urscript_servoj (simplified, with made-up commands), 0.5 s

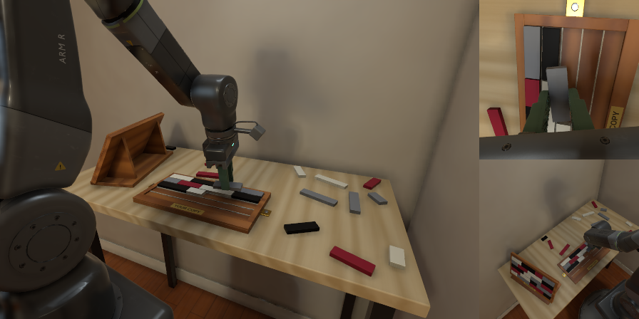R joints 0 21 112 1 37 74, 435 -59 65, 17 1 -99, -95 -27 -17, 23. Torso joints 408. Base. Camera -20 -363 342, 80 47 -37, 51 -86 0
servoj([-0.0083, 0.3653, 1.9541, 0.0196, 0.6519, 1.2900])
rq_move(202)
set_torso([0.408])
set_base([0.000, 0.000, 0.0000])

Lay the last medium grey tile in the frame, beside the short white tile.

servoj([-0.0923, 0.3775, 2.0226, 0.0062, 0.5526, 1.5339])
rq_move(222)
